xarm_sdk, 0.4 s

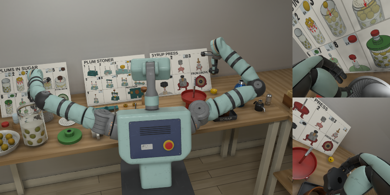R 478 -400 305, 0 0 -100, 93 -36 0, 46, tips 14 9 104, 18 68 105, 3 68 106. L 580 644 111, -10 -12 -99, -65 -75 16, 18, tips 13 -24 104, 17 -55 105, 3 -54 105. Base. Camera -1080 159 1011, 87 -10 -48, -11 -99 0
right.set_servo_cartesian([477.5, -400.5, 305.5, -179.8, 0.1, 68.9])
right.set_gripper_position(487)
right.move_thumb(13.8, 9.1, 104.5)
right.move_index(17.8, 67.9, 105.4)
right.move_middle(3.3, 67.9, 105.6)
left.set_servo_cartesian([579.8, 644.3, 110.6, 170.8, -0.1, -40.8])
left.set_gripper_position(193)
left.move_thumb(12.9, -23.6, 104.1)
left.move_index(17.4, -54.7, 105.3)
left.move_middle(3.3, -54.4, 105.2)
base.move(0.0, 0.0, 0.0)

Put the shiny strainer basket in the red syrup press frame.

right.set_servo_cartesian([478.0, -402.1, 304.8, -179.7, 0.1, 68.9])
right.set_gripper_position(330)
right.move_thumb(15.4, 30.9, 100.6)
right.move_index(17.1, 52.7, 103.2)
right.move_middle(3.2, 60.9, 104.1)
left.set_servo_cartesian([584.3, 642.3, 67.1, 170.9, -0.1, -40.8])
left.set_gripper_position(103)
left.move_thumb(12.9, -27.6, 104.1)
left.move_index(17.4, -49.7, 105.3)
left.move_middle(3.3, -49.2, 105.2)
base.move(0.0, -0.2, 0.0)
